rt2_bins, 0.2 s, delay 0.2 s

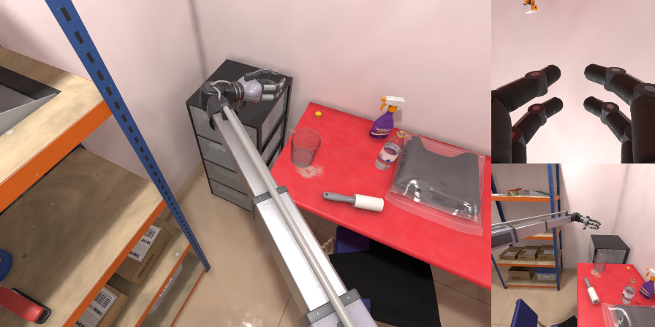R 1046 -128 403, 26 -94 -21, 97 26 0, 22, tips 18 -19 146, 18 19 146, -18 18 146, -18 -19 146. Camera 351 170 976, 57 -14 -81, -29 -96 -4

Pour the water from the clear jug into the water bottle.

0 128 128 111 128 128 128 210 128 128 128 128 128 128 128 128 128 128 128 128
